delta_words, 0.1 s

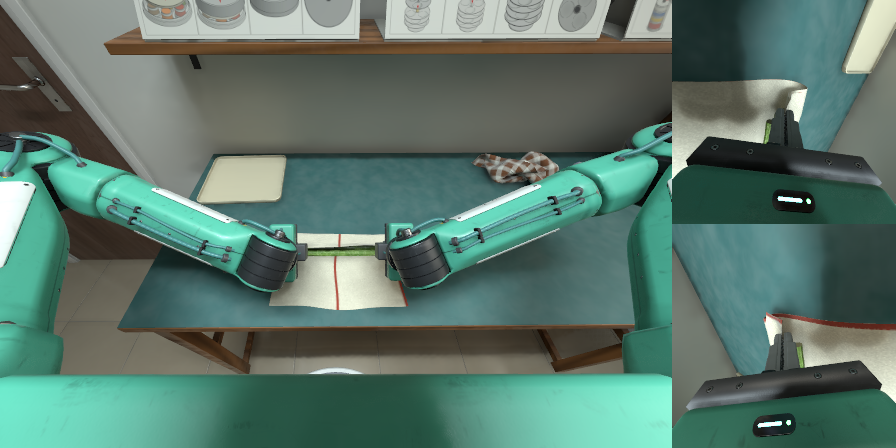R 125 477 327, -1 77 64, 1 64 -77, 2. L -103 475 323, 0 76 64, -1 -64 76, 2. Base. Head 0 50. Camera 1291, 0 77 64, 100 0 0

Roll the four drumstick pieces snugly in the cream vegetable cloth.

R right 0 close 2 L right 0 close 2 B500500500 E500499
